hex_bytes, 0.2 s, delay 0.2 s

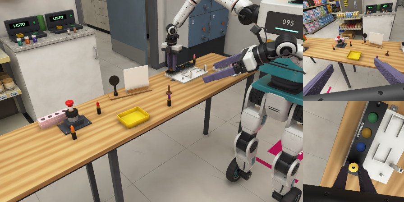R 109 677 1563, 0 100 0, 80 0 -60, 27. L 216 401 878, -76 50 41, 47 0 88, 128. Base. Camera 1531, -2 51 86, 100 4 0

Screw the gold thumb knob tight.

8038038027FE7FAAA1DA7800800800800800800000800800800
